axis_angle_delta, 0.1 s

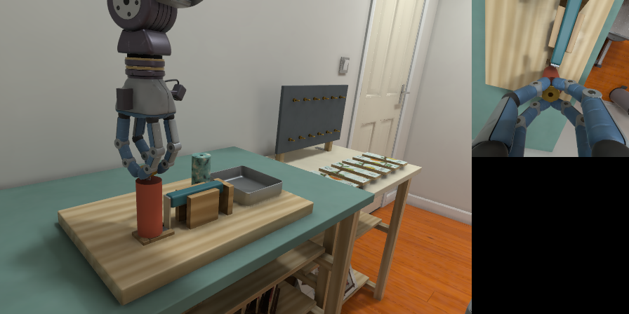R 564 -569 162, 0 1 -100, -30 95 1, 2, tips 20 -7 146, 18 11 145, -18 7 145, -18 -7 145. Base. Camera 809 -100 347, -66 -69 -29, -73 68 6

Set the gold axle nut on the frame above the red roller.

position: 0.0 0.0 -0.2; rotation: 0.00 0.00 -1.00 4.0; gripper: 0.0; thumb: -0.1 0.6 -0.3; index: 0.0 -0.9 -0.4; middle: 0.0 -0.9 -0.4; ring: 0.0 1.0 -0.4
base: 0.0 0.0 0.0
